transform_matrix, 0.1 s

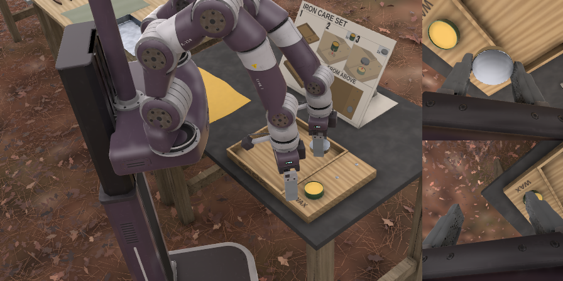R 322 -281 1028, 0 0 -100, 0 100 0, 94. L 453 -82 949, 1 0 -100, 35 94 1, 58. Base. Camera 179 -1223 1993, -2 76 -64, 99 -9 -14
right matrix: -1.000 -0.001 0.005 0.322 -0.001 1.000 0.000 -0.281 -0.005 0.000 -1.000 1.028; gripper: 0.094
left matrix: -0.936 0.352 0.011 0.453 0.352 0.936 0.003 -0.082 -0.009 0.006 -1.000 0.949; gripper: 0.058
base: 0.000 0.000 0.000

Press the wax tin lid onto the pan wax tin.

right matrix: -1.000 -0.001 0.005 0.321 -0.001 1.000 -0.002 -0.280 -0.005 -0.002 -1.000 1.028
left matrix: -0.936 0.352 0.011 0.452 0.352 0.936 0.000 -0.082 -0.010 0.004 -1.000 0.949; gripper: 0.049
base: -0.013 -0.047 -0.002
